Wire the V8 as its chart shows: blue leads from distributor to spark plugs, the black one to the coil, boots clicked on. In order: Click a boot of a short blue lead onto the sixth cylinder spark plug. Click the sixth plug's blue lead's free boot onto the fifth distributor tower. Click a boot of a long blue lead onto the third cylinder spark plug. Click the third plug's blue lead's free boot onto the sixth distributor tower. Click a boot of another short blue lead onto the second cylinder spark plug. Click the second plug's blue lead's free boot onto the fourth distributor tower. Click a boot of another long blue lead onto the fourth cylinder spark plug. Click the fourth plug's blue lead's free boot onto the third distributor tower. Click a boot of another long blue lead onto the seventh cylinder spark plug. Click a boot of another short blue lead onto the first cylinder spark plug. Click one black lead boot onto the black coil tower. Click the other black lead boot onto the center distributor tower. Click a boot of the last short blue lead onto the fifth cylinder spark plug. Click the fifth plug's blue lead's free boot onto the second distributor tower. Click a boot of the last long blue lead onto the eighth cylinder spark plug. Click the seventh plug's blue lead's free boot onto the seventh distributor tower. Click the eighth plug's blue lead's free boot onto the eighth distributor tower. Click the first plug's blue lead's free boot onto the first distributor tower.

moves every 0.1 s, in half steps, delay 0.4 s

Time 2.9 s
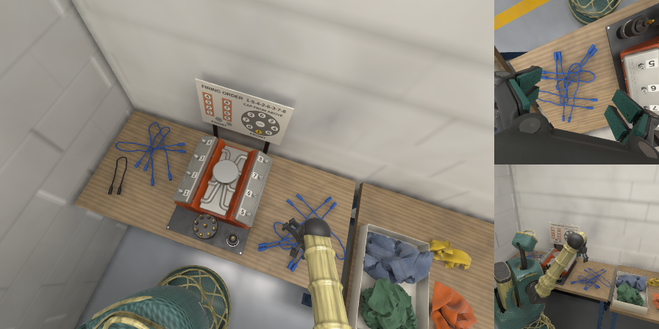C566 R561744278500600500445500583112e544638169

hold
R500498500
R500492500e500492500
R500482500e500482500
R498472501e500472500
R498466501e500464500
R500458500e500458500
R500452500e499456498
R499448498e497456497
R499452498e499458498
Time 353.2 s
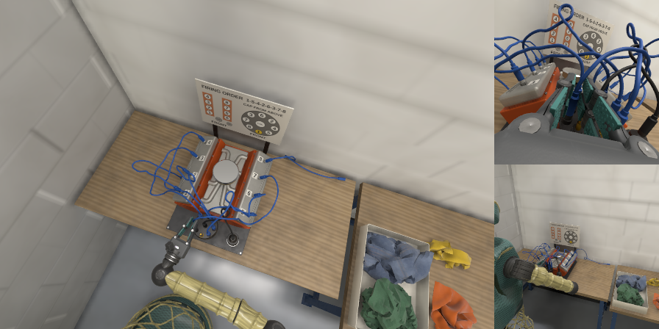C566 R455771299544500590590501456015e538764194

hold
hold
R499498498500500500510
R499498498500500500508
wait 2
R494500489
R481496461
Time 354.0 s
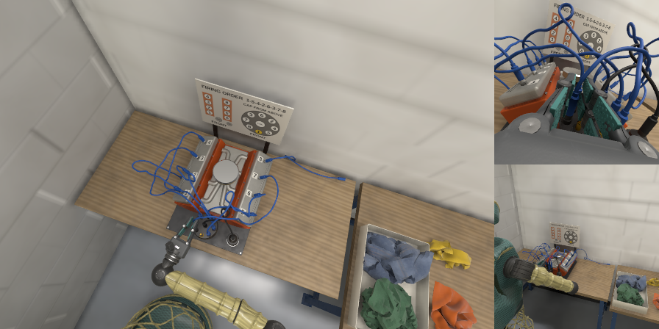C566 R455771299544500590590501456024e538764194

R468494436
R464492424
R463494416499498498500e490524475
R469498407495494494500e501520466
R491508407488488489500
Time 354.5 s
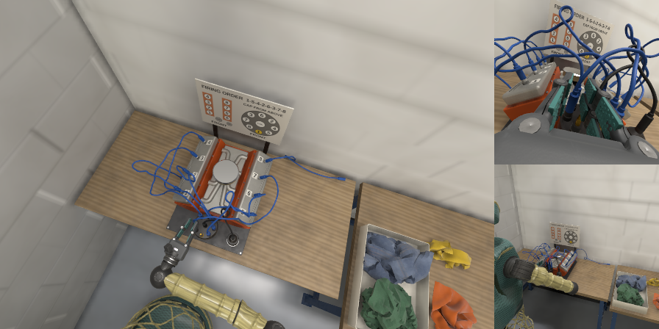C566 R453770295544501590590501456024e538765193

R538524423479480481500
R576538444474474475500
R599542464472474471500e625398417
R608540477470474473500e619386414
R612538486467476472500e607378416
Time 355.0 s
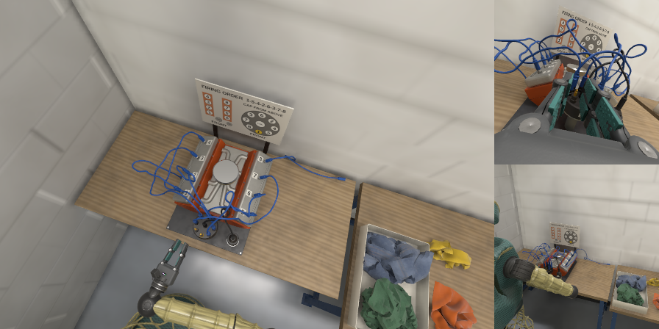C566 R446771270537505593593493464024e544765182

R616534491466478474500
R620530498463480473500
R620526506461482475500
R618522513461484475500
R615518515461488475500e534406457
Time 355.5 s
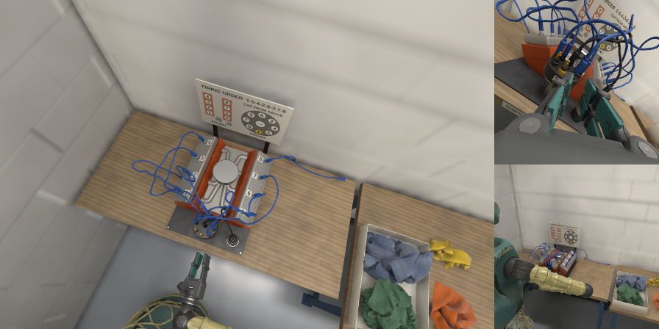C566 R474781262518524595592462492024e573735159

R610512519461490477500e525420467
R607510521462490479500
R606508523462492479500
R605506525464492481500
R604504527464492481500
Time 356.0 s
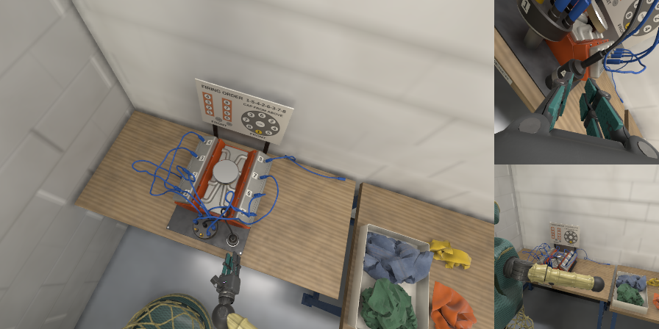C566 R505788263514552584580444522024e585708146

R604504527464492481500
R604504527465494482500e502462524
R607504527465494485500
R607506527465492485500
R605504528466490486500
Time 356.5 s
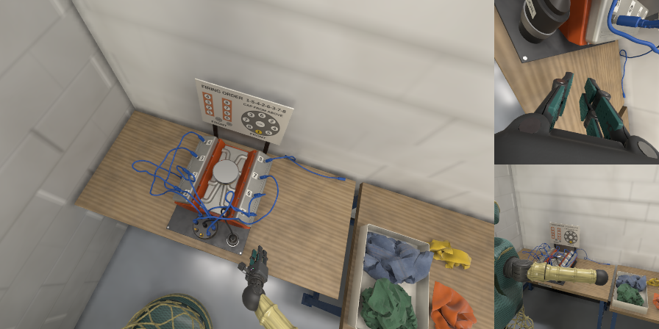C566 R535790270519574564566442548024e588691147

R608504528464490488500e495472545
R608504528466490489500
R608508528468492492500
R609510530468490492500
R609510533469490494500
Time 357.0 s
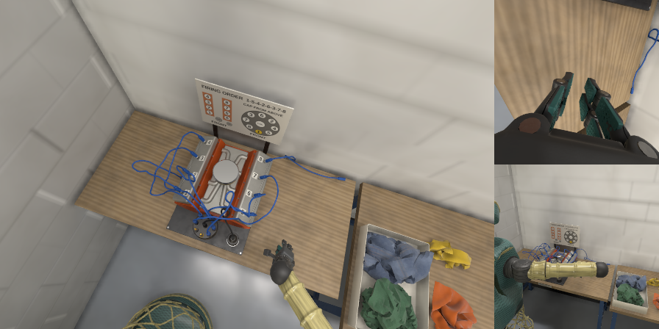C566 R564792277525588540554453570024e588682157

R607512537471490495500e479508573
R603516538473492496500
R594522540479492496500
R578522542485494497500
R563522539489496496500
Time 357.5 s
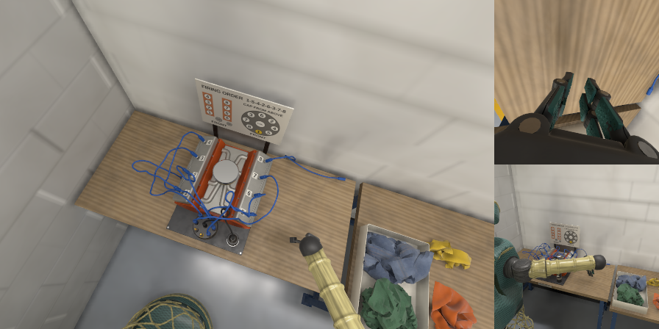C566 R591794284527595517546472584024e585678170

R547522536493496495500
R534520529
R517512517
hold
R497500500
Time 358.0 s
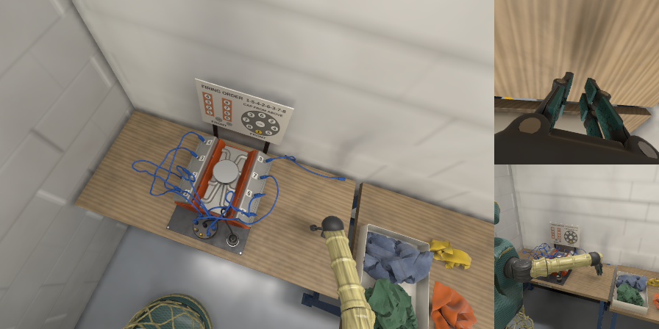C566 R617800295527596501539488591024e576687193

R497500500499500498500
hold
hold
R499498498 B501500500
B507500502
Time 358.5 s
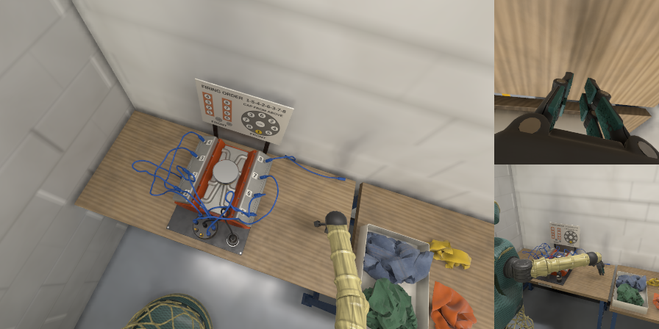C566 R620802298528596501538488591024e574689197

B518500506
B529500510
B539501515
B547501518
B552501517
